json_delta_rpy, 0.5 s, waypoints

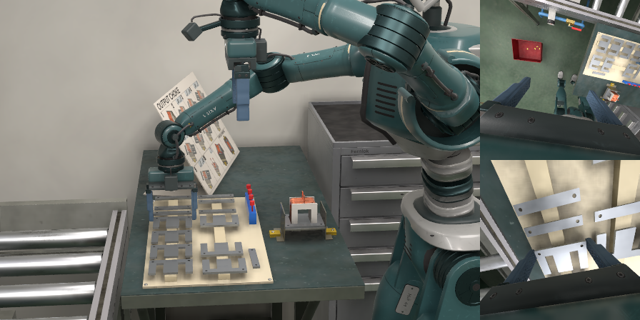R 572 -284 28, 0 7 -100, -100 0 0, 96. L 431 234 442, 0 0 -100, 0 -100 0, 110. Base. Camera 515 1585 788, -6 -95 -31, -100 6 -1

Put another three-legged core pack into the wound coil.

{"right": {"position": {"x": -59.2, "y": -14.7, "z": 48.7}, "rotation": {"roll": 0.5, "pitch": 0.4, "yaw": 0.1}, "grip": 0.78}, "left": {"position": {"x": -0.1, "y": 0.0, "z": 0.1}}, "base": {"forward": 0.0, "left": 0.1, "turn_left": 0.0}}
